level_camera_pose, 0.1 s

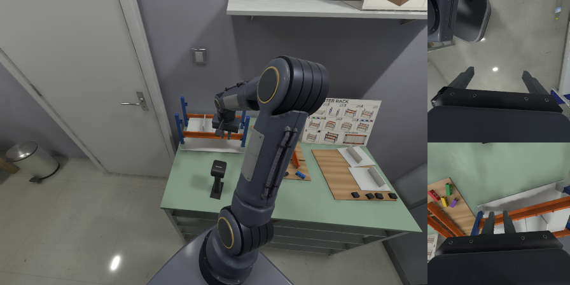R 57 562 541, 5 98 18, -96 0 28, 19. L -396 490 -307, 0 100 0, -43 0 -91, 110. Base. Head -45 48. Camera 742, 0 75 67, 100 0 0
R514641385505598518404500528019 L401622173500600500457500409110 B500500500 E500500

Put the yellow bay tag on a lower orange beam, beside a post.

R527646382507598517406501533019 L401623173 E501500
